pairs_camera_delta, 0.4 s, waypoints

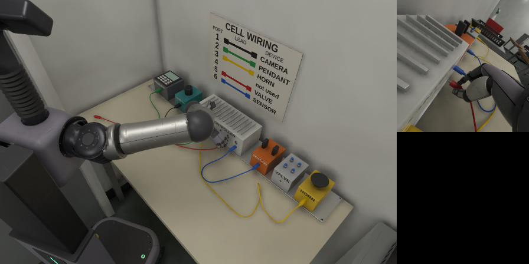R 99 50 1129, 25 50 83, 64 56 -53, 3, tips 14 27 104, 14 49 106, 6 38 52, -8 37 46. Base. Camera 905, -1 -69 -72

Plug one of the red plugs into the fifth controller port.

position x=+8 y=-5 z=+4 rotation rx=+0.0 ry=+0.2 rz=-0.3 grip=-3 thumb thumb_x=+1 thumb_y=+10 thumb_z=-3 index index_x=+1 index_y=-10 index_z=-4 middle middle_x=+0 middle_y=+0 middle_z=+1 ring ring_x=+0 ring_y=+0 ring_z=+0 | base forward=+0 left=+0 turn_left=+0.0
